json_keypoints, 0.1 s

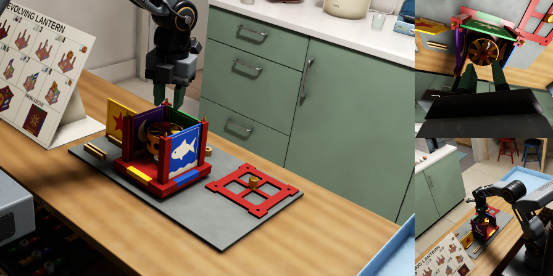R 529 -75 204, 1 0 -100, 42 -91 0, 32. Base. Camera -194 -771 661, 69 55 -47, 66 -74 10
{"arm": {"points": [528.0, -75.0, 323.7, 518.5, -51.0, 203.7, 540.2, -98.4, 203.8]}, "base": [0.0, 0.0, 0.000]}

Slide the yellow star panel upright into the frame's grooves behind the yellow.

{"arm": {"points": [529.0, -49.7, 322.7, 515.9, -27.5, 202.6, 544.7, -70.9, 202.7]}}
